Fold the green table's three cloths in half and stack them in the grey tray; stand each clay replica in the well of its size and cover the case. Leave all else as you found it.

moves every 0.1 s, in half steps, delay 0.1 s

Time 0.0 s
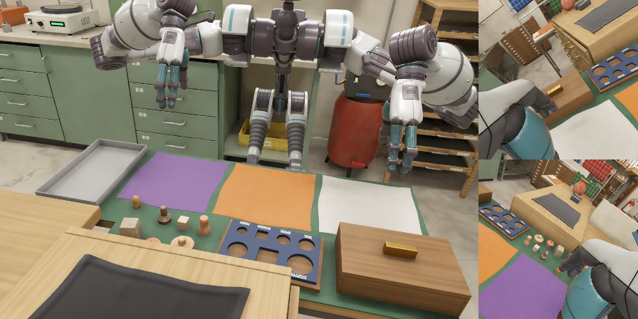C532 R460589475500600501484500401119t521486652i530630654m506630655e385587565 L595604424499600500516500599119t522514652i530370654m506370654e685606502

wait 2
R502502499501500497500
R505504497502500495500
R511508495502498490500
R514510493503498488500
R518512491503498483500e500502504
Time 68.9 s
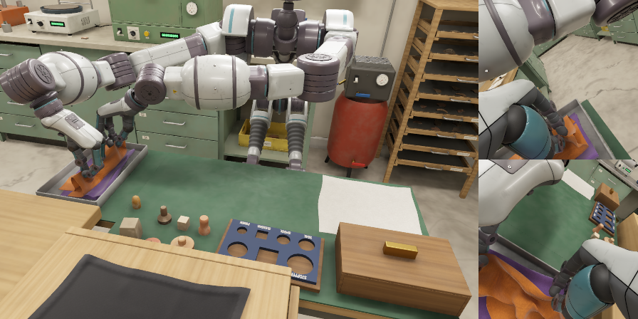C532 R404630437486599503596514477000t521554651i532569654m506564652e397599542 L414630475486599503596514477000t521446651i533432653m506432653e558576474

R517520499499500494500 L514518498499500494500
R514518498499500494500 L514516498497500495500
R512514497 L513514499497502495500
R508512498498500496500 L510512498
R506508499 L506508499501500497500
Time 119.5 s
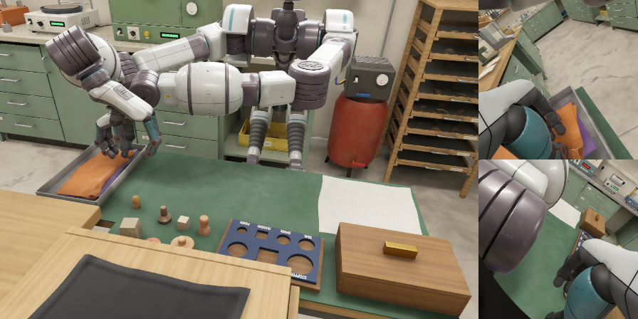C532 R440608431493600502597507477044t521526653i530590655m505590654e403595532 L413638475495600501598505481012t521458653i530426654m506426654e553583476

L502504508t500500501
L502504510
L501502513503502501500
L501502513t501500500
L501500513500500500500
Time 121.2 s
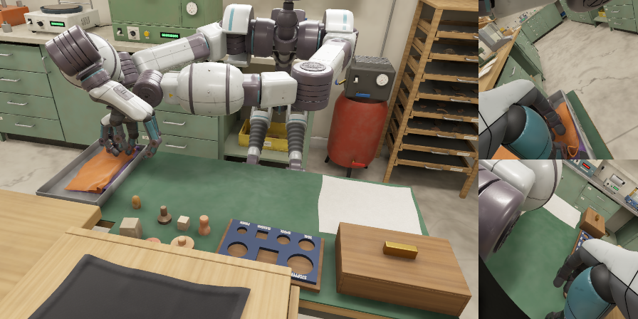C532 R440608431493600502597507477044t521526653i530590655m505590654e403595532 L414639480495600501598505481012t523458653i530426654m506426654e555583476

L497500493e496496502
L497502493t499501499e496496502
L498500490e498498501
L498502490
L498500490t499500500
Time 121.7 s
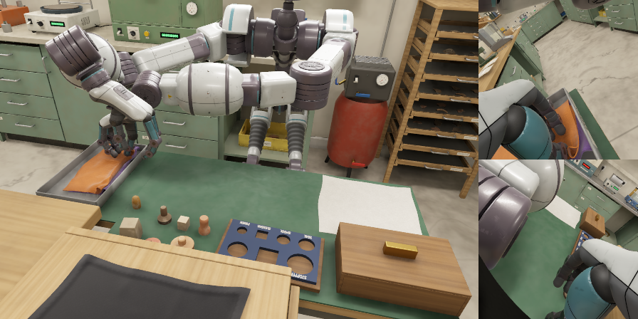C532 R440609431493600502597507477044t521526653i530590655m505590654e403595532 L414639478495600501598505481013t522459652i530426654m506426654e554583476

L497500495t499500501
L498500496t498500501
L498500496
hold
Lt499499500
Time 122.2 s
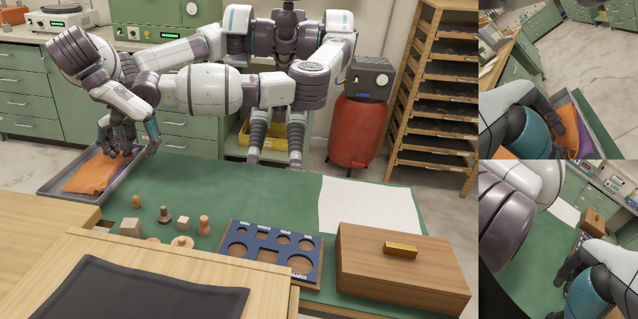C532 R440608431493600502597507477044t521526653i530590655m505590654e403595532 L413639477495600501598505481013t521459653i530426654m506426654e553583476

Lt500499500
hold
L502498499
L502494499
L500484500
L500474500
L504466500t501504500i500497500m500497500
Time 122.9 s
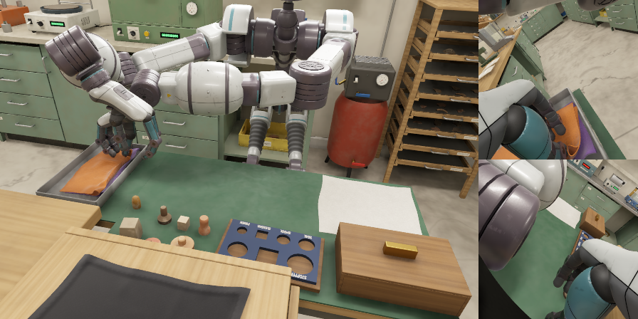C532 R440608431493600502597507477044t521526653i530590655m505590654e403595532 L413637477495600501598505481012t521458653i530426654m506426654e553582476

L508462498t501507500i500493500m500493500
L512458497t500509500i500492500m500492500e517474494
L518458496t500506500e521470492
L524460495
L527462496
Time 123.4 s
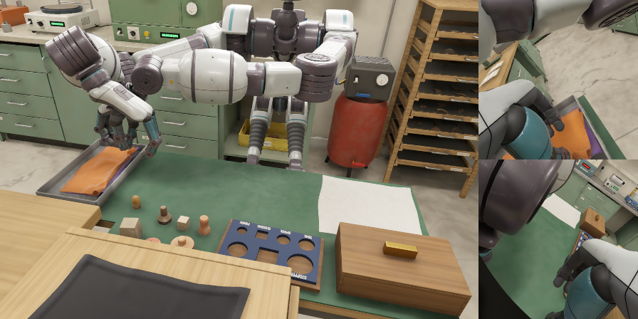C532 R440608431493600502597507477044t521526653i530590655m505590654e403595532 L417626476495600501598505481029t521467653i530417655m506417654e557576474

L529466495t500502500i500498500m500498500
L528468493t500505500i500495500m500494500
L530472493t500505500m500495500
L532474494502502499500
L537476494501504497500e529482491
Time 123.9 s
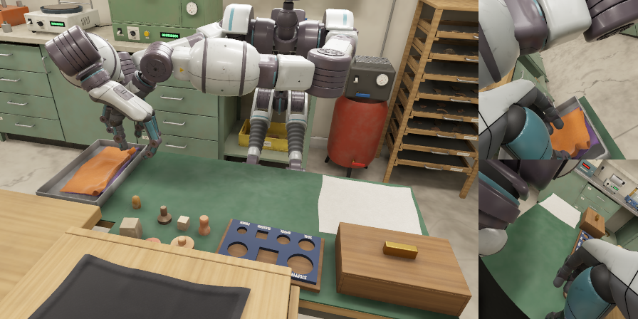C532 R440608431493600502597507477044t521526653i530590655m505590654e403595532 L425618475495600501598505480039t521472653i530412655m506412654e565572472

L538478491
L537480494
L536484492502502499500
L531488494
L520492495
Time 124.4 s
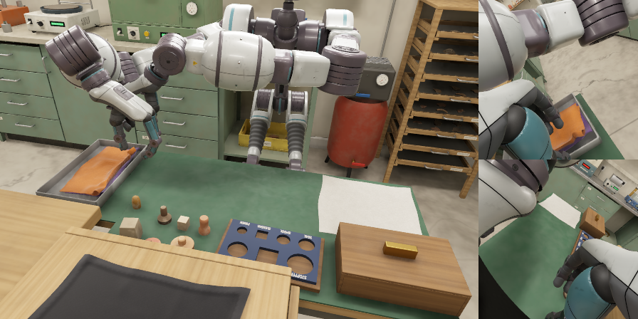C532 R440608431493600502597507477044t521526653i530590655m505590654e403595532 L434613473496600501597505478040t521472653i530412655m506412654e573570469

L511496499499502498500
hold
hold
hold
R504500498t500499500i500501500m500501500 L505500497t500501500i500499500m500499500
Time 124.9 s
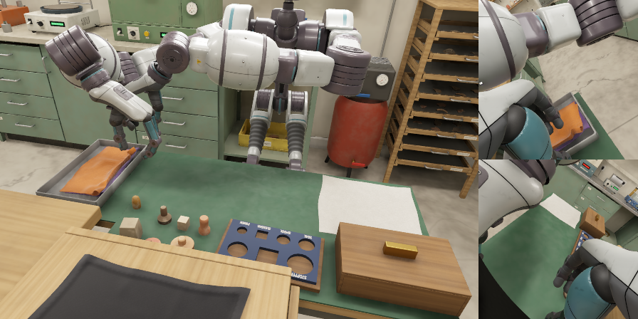C532 R440608431493600502597507477044t521526653i530590655m505590654e403595532 L436612473496600501597504477040t521472653i530412655m506412654e574570469

R510500498t500497500i500503500m500503500 L514500496t500505500i500495500m500495500
R518500496 L525498493
R527500492499500498500 L537498489e536494492
R537500489 L549496488
R545500488499502498500 L561496484
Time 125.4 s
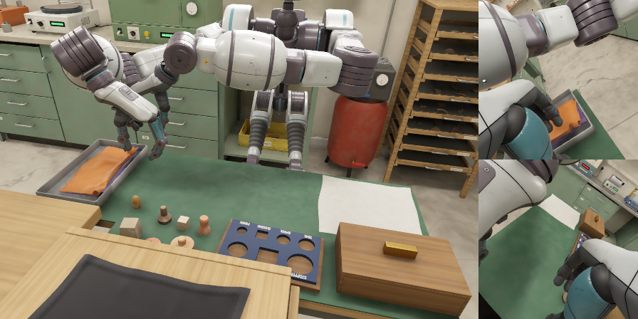C532 R445609430494600502597506477049t521523653i530593655m505593654e405596530 L443612471496600501597504477049t521477653i530407655m506407654e581569468

R552500484 L568494481
R555500485499500498500e516500482 L573496481e567500493
R559502483499500498500e517500481 L573496481501500497500e568498494
R557500484498500496500e517502481 L574494483e566500495
R559502485 L574498483e567504497
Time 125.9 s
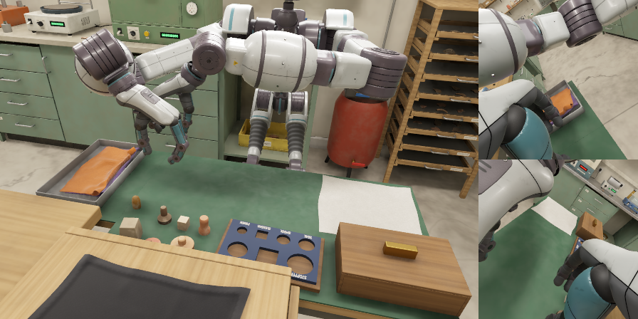C532 R459609426495600501597505476049t521523653i530593655m505593654e409597525 L461611466497600500597503477049t521477653i530407655m506407654e599570466

R559500485 L575498480e568506499
R559500485499502498500 L575496480502502499500e567504502
R561500484 L576496482e566502504
R562502486498500496500 L575498485
R562502486 L575500485501500497500
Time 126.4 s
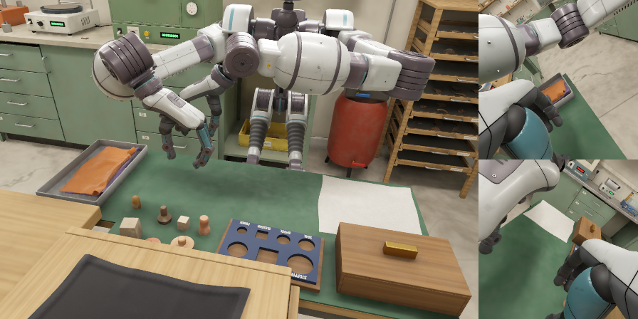C532 R475609422497600501597503475049t521523653i530593655m505593654e415598519 L481610461497600501597503476049t521477653i530407655m506407654e617571466

R562502486498500496500 L574500483
R564502485 L574498483e565502511
R565502487 L575500485e566502513
R565500487499500498500 L575498487e562504515
R565500487 L575500487e566506518
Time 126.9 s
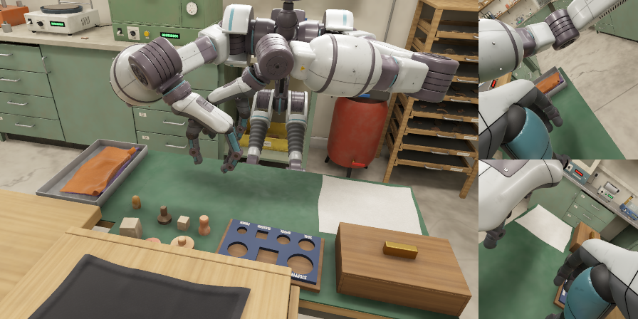C532 R492609418499600500597501475049t521523653i530593655m505593654e423599512 L500610458498600501597503476049t521477653i530407655m506407654e635573469

R567502486498500496500 L575500487
R567504488 L575502487501502497500
R568502490e531500477 L575500487
R570504489e533496476 L575500487
R572504488e535498477 L576500488
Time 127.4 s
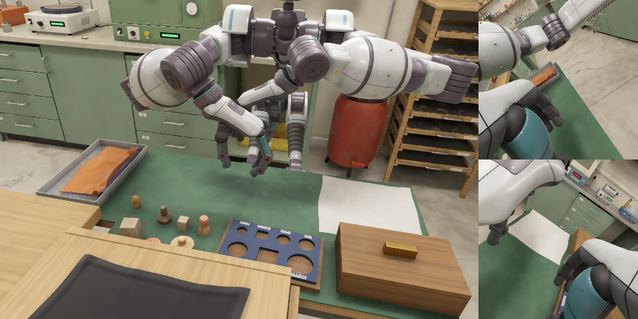C532 R509610415500600500597500475049t521523653i530593655m505593654e431600505 L520610454498600500597502476049t521477653i530407655m506407654e651575475

R574504487 L576502488
R575506489 L578506488e558504530
R576508488 L578508488e559506532
R576506488 L578508488e555506532
R578508488 L576510488e553510533
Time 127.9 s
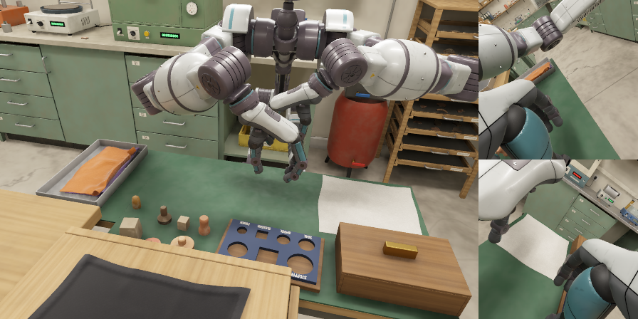C532 R528612412500600500597500475049t521523653i530593655m505593654e443599498 L540611451498600500597502476049t521477653i530407655m506407654e666577483

R578508488 L576508488e555508536
R578510488 L576510488e553508537
R578510488 L576512488e547508535
R576514488 L575514489e542508533
R576514488 L574514487e540508534
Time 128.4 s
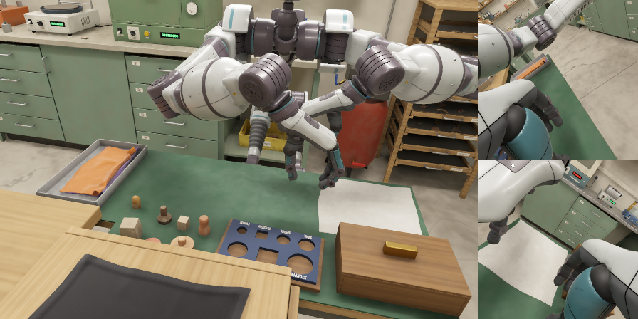C532 R547614409500600500597500475049t521523653i530593655m505593654e454599493 L557614448498600500597502476049t521477653i530407655m506407654e677579491

R574514487 L572514488e541506536
R575514489 L572516488e539506535
R572520488 L573520490e537508536
R574520487 L575522489e534508535
R574528487 L576528488e535508537
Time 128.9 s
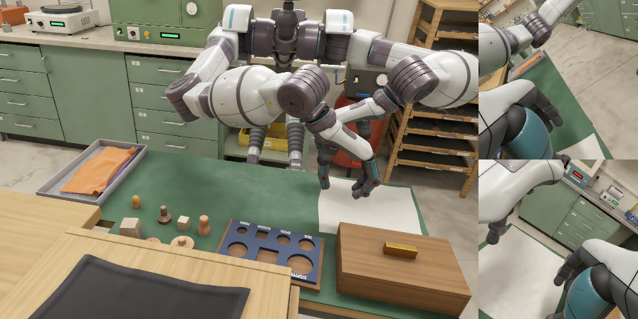C532 R568618405500600500597500475049t521523653i530593655m505593654e471599487 L578619445498600500597502476049t521477653i530407655m506407654e690581502

R575536489 L576536488e532508536
R568542490 L568542490
R557546491 L558548492
R541550494 L541550494
R527550496 L526550494
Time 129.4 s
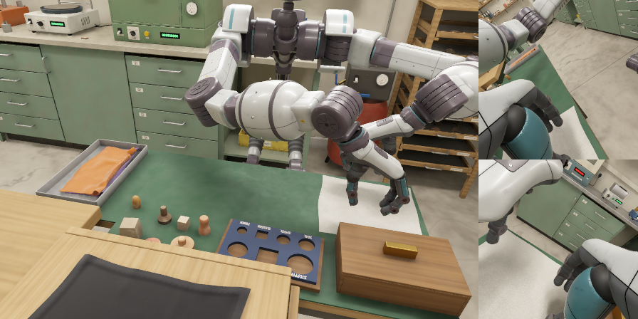C532 R584629403500600500597500475049t521523653i530593655m505593654e485602485 L594630443498600500597502476049t521477653i530407655m506407654e697585511

R514548498 L514548498
R508542498 L508542498
R504532498 L504530500
R502520499 L503520501
hold
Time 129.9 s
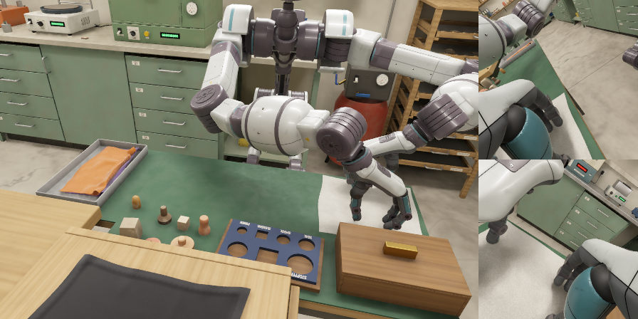C532 R586639402500600500597500475049t521523653i530593655m505593654e487607486 L596639442498600500597502476049t521477653i530407655m506407654e698588512

hold
hold
hold
R500502500 L500502500
R500504500 L500504500
R500506500 L500506500
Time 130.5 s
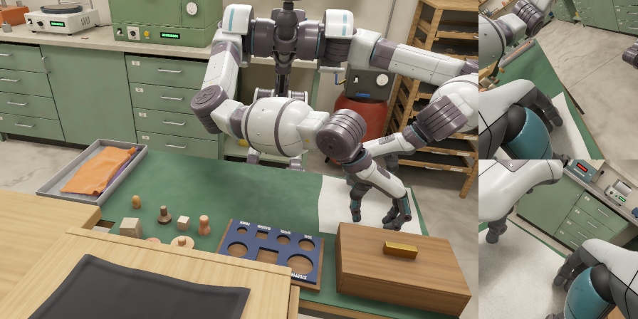C532 R586639402500600500597499475049t521523653i530593655m505593654e487607486 L596639442498600500597502476049t521477653i530407655m506407654e698588512

R500508500 L499506498
R500508500 L500508500
R500508500 L498508501
R500506500 L500508500
R500508500 L500506500
